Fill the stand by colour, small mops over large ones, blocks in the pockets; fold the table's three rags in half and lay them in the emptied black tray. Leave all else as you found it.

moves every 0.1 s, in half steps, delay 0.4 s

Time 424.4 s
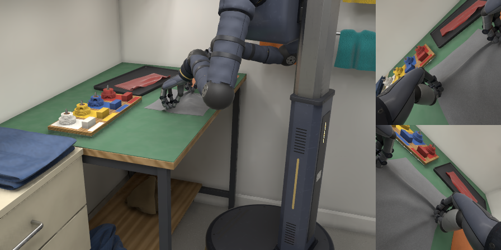C522 R506643700499600501402499521009t515539622i521562625m504565625r487565623l470568611e607609716 L488643650499600500590501456004t514459623i522442626m504437625r486433624l470433611e525602559

hold
L500500500
hold
hold
R501502502t500496500i500504500m500504501r500504500l500504500 L500502500t500504500i500497500m500497500r500497500l500497500
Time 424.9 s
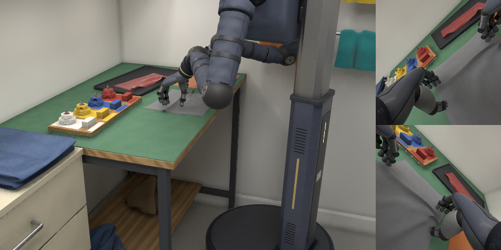C522 R506641700499600501402499521047t515516624i521578626m504577625r488578622l472580609e606609716 L488641650499600500590501456046t515483625i521422626m504422625r488422621l473420609e525602559

R499504502500498500500 L501504502t500512500i500488500m500488500r500488500l500489499
R499506502 L502506501t500520500i500481500m500481500r500483500l500484496
R501506502 L502506501r500485500l500487496
R501506502r500501500 L502508501500498500500r500491500
R501506502 Ll500497499
R499506502500498500500 L500506500i500499500
R499506502 L500506500
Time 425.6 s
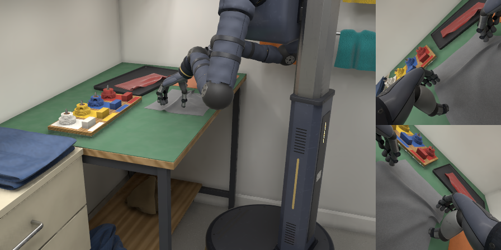C522 R506642700499600501402499521054t515512624i521581626m504581626r488582622l472584609e606609716 L488641650499600500590501456070t515495625i521410626m504410626r488410621l472409608e525603559

R500506500 L501506502500498500500
R500506500 L501506502e496500501
R500508500 L502508501
R500508500 L500508500
R500508500 L500508500
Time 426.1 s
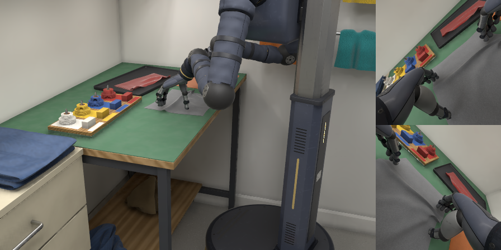C522 R505643701499600501402499520054t515512624i521582626m504581626r488582622l472584609e607609717 L489643650499600500590501457088t515505625i521402626m504402625r488401622l472401605e526603560

R500508500 L500508500
R500508500 L500508500
R500508500 L502508499
hold
Rm500501499 L500504500
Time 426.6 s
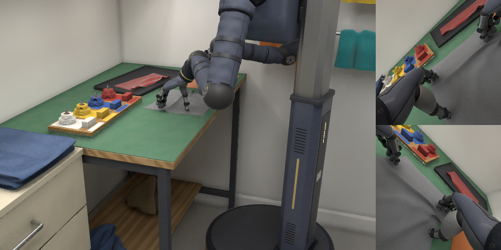C522 R505645701499600501402499520054t515512624i521582626m504581626r488582622l472584609e607609716 L489645650499600500590501457088t515505625i521402626m504402625r488401622l472401605e525603560

Lm499500500
hold
Rt501497500i500504500m500504500r500503500l501502500
Lt501500499
Rt501496501l500502500
Rt501496501
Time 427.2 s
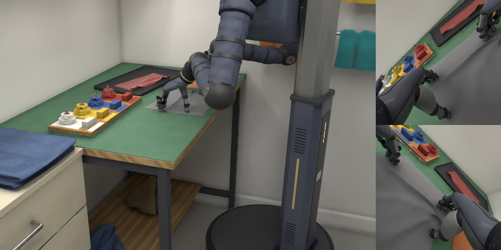C522 R505646701499600501402499520055t515512624i521582626m504582625r488582622l472584609e607609716 L489646650499600501590501457088t515505625i521402626m504402625r488401622l472401605e526603560

Rt501492500i500503500m500503500r500504500l499504500
Rt501491500l500503500 Lt500500501
Rt501490499
Rt500491499l501500500 Lm500499501
Rt500489499i500504500m500504501r500504500l500503499
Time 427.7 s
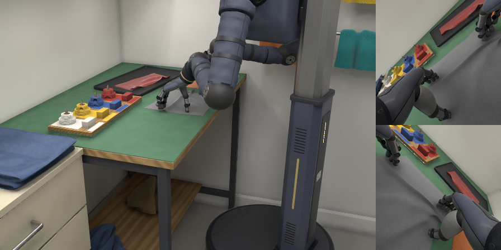C522 R505646701499600501402499520060t515511625i521585626m504586625r488585622l473587609e607609716 L489646651499600501590501457088t515504624i521402626m504402625r488401622l472401605e526603560

Rt500490499m500504500
Rm500503500
Rm500503500 Lt500501499
Rt501495500i500503500m500506501r500503500l500503499
Rt501496500m500507501
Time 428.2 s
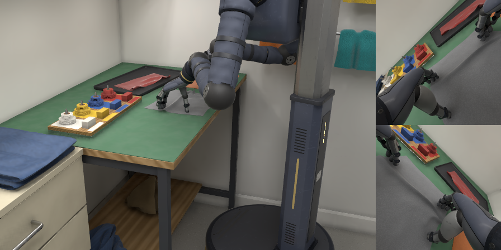C522 R505646701499600501402499520076t515499624i521591626m504589625r487592622l472592608e607609716 L489646651499600501590501457087t515504625i521402626m504402626r488401622l472401605e526603560

Rt501495500i500505500m500509500r500505500l500504498 Lt500502500i500498500m500496500r500498500l500499499
Ri500504500m500510500r500504500l500504498
Rt500497500 Lm500496500
Rt500498500 Lm500496500
Rt500505501i500498500m500499500r500496500l500499501 Lm500495500
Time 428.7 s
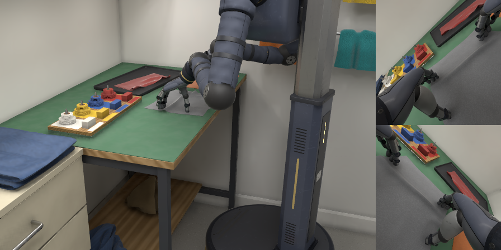C522 R505646701498600501402498520085t515494624i521594626m504594626r487595622l472595607e607609716 L489646650499600501590501457088t515505624i521402626m504402626r488401622l472401605e526603560

Rt500515502i499494501m500495500
Rt500527502i499488501m500491500 Lm500496499
Rt501533501i499486501m500490500 Lt500501500
Rt501526500i500491501m500494500 Lt500503500i500498500m500496500r500498500l499495498
Rt501512500i500501500m501500500r500501500l500502499
